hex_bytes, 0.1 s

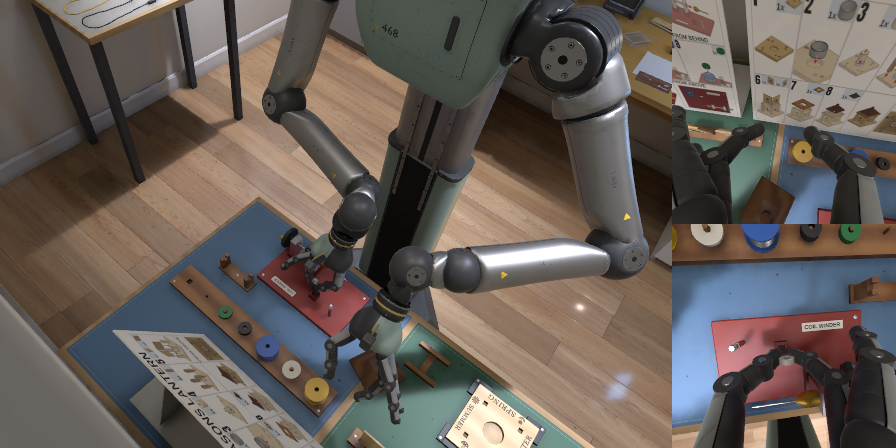R 49 976 568, -28 95 -16, -76 -12 64, 3, tips 0 -10 144, 23 79 145, 0 10 146, -23 77 145. L 98 847 298, -40 72 -57, -82 0 57, 44, tips 0 32 145, 23 -102 129, 0 -30 147, -23 -99 132. Base. Camera 1847, 8 79 60, 100 -9 0

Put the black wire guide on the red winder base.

7FE7F180E7DD7F07F5FFF800800800800800800800800800800800800800800800800800800A41800800800800800800800800800800800800800800800
